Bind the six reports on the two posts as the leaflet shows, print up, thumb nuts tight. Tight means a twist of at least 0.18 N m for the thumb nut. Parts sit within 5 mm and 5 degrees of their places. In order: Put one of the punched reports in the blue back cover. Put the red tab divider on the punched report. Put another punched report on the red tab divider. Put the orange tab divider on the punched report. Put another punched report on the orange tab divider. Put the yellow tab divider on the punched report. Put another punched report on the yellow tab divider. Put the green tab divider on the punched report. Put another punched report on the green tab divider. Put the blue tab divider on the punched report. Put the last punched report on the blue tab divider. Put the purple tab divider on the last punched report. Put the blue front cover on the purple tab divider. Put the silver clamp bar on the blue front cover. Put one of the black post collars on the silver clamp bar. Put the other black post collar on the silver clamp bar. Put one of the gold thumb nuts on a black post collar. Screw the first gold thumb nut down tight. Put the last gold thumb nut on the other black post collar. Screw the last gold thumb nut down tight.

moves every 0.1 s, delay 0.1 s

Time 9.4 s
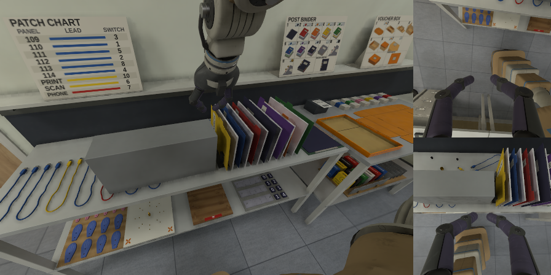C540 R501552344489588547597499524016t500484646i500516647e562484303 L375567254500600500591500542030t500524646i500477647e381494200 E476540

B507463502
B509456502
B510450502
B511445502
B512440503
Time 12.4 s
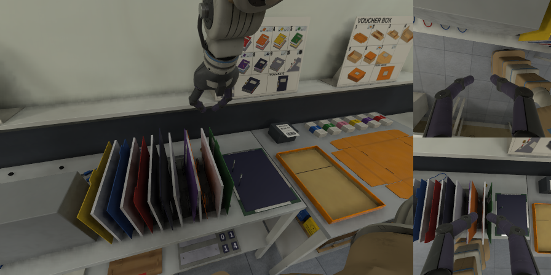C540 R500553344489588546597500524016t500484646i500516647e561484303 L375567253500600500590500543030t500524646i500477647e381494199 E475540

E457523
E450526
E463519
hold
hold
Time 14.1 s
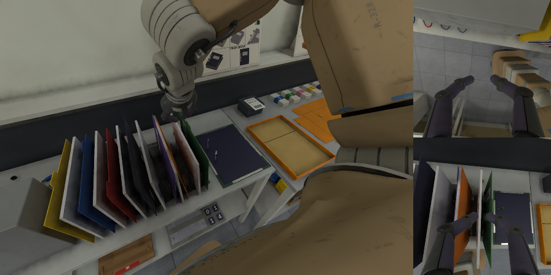C546 R478584347485587548590491543012t500485646i500514647e532496326 L372565228500600500580500560030t500524646i500477647e390491176 E463546

R502515500
hold
hold
hold
hold
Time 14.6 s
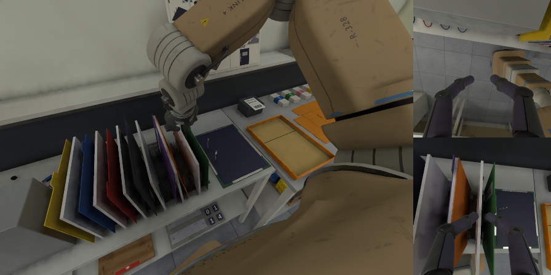C546 R478589348485586548589491544012t500485646i500514647e530498327 L372565228500600500580500560030t500524646i500477647e390491176 E463546

hold
R502498501
hold
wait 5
R500508501
R499517503
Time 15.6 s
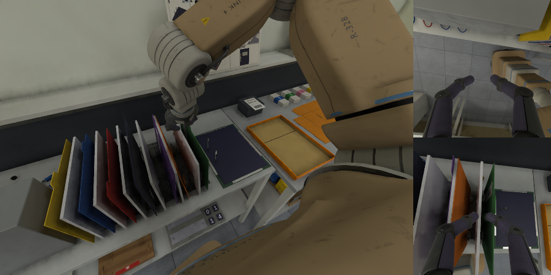C546 R478589348485586548589491544012t500485646i500514647e530499328 L372565228500600500580500560030t500524646i500477647e390491176 E463546

R499519503
R500517501
R500514500500501501500
R501511500i500499500
R502508499500500500500t500504499i500494498
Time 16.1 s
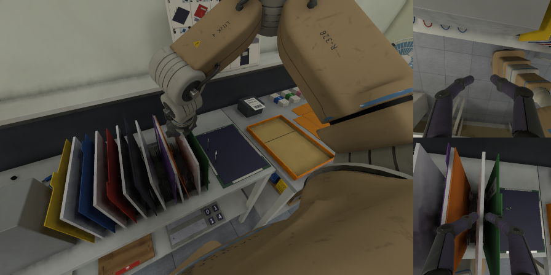C546 R477598349485586548590491543012t500485646i500514647e526504330 L372565228500600500580500560030t500524646i500477647e390491176 E463546

R502504499t500501500i500499500
Rt500503499i500495498
R502500500t500500501i500501501
Rt500504501i500497501
Rt500502499i500497499
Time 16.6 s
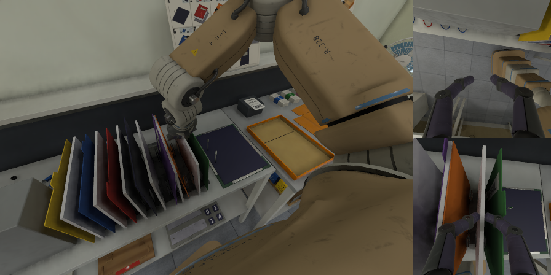C546 R477601349485586548590491543007t500488646i500511646e525506330 L372565228500600500580500560030t500524646i500477647e390491176 E463546

Rt500512494i500482491
Rt500519489i500471483
Rt500522488i500469481
Ri500470482
hold
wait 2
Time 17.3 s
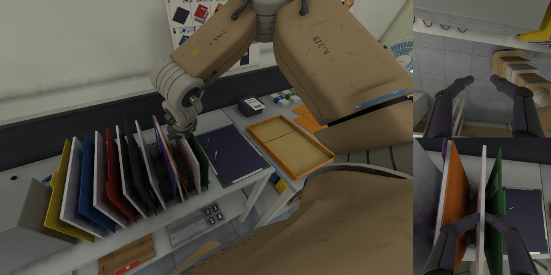C546 R477601349485586548590491543001t500491645i500508645e525506330 L373565228500600500580500560030t500524646i500477647e390491176 E463546

hold
hold
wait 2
R501491499500500501500
R501484499500499502500
R502475499499499503500
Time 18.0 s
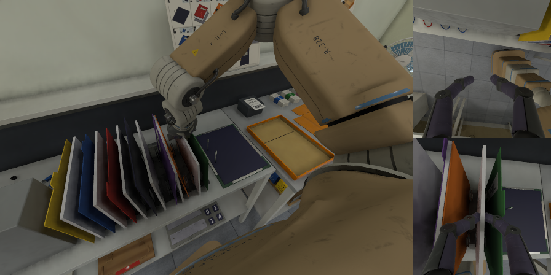C546 R477599349484586548590492544001t500491645i500508645e527504330 L373565228500600500580500560030t500524646i500477647e390491176 E463546

R503467500498500505500
R503457500497500505500e527478494
R502450500498500504500e525475489
R501446499
R501442499
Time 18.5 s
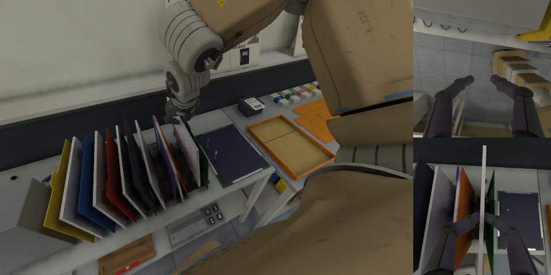C546 R477579349478586545590500544001t500491645i500508645e540492326 L372565228500600500580500560030t500524646i500477647e390491176 E463546

R501442499
R501442499
R501442499
R503444500e505482478
R512456505498500503500e516489487
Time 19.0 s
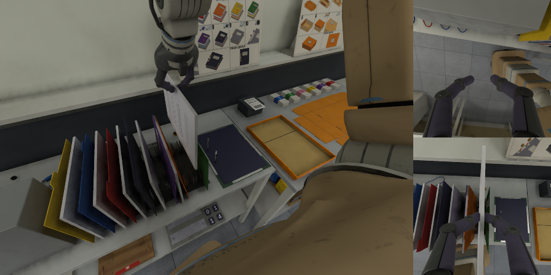C546 R477548349477586545590500544001t500491645i500508645e547481316 L372565228500600500580500560030t500524646i500477647e390491176 E463546

R523470511497500507500e532498500
R538486518495500511500
R547501522494500513500
R546513521493500515500
R540520518493500515500
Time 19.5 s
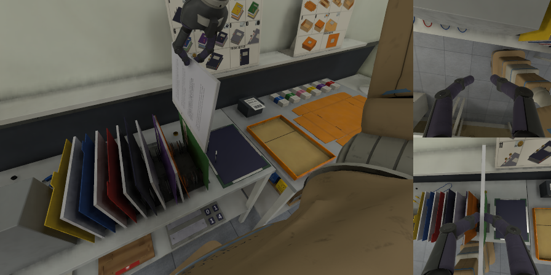C546 R491539356465585539588517544001t500491645i500508645e569486320 L373565228500600500580500560030t500524646i500477647e390491176 E463546

R533527515493500515500
R530533513492501515500
R528535512492501515500
R527534511493500516500e536565498
R527535511492500516500
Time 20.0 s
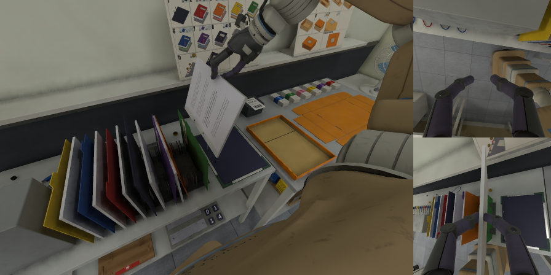C546 R509557365439575526578549538001t500490645i500507645e601523326 L372565228500600500580500560030t500524646i500477647e389491176 E463546

R527534512492500516500
R526535511493500516500
R525535510493500515500
R523532509493500514500
R520530508494501513500
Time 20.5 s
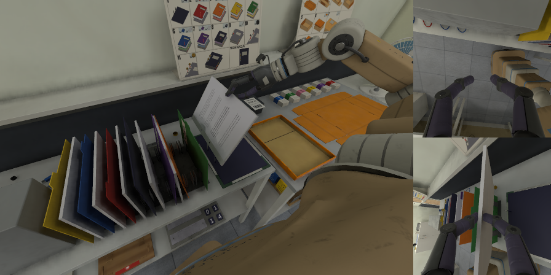C546 R522577372420558516560575529001t500490646i500507645e613546316 L372565228500600500580500560030t500524646i500477647e389491176 E463546

R512524504497501508500
R505520501e502500496
R500510499i500472483e501494500
Re500496502
hold
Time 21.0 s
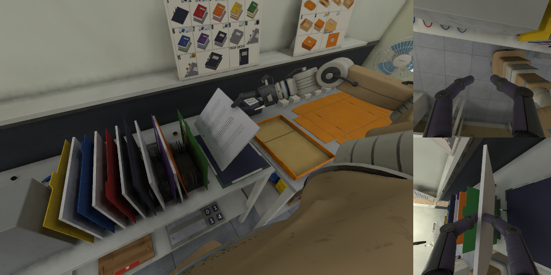C546 R526587374415551514553581526001t500489646i500507645e614547314 L372565228500600500580500560030t500524646i500477647e389491176 E463546

R501497498
hold
hold
R502501500501499501500
R505506501502498502500
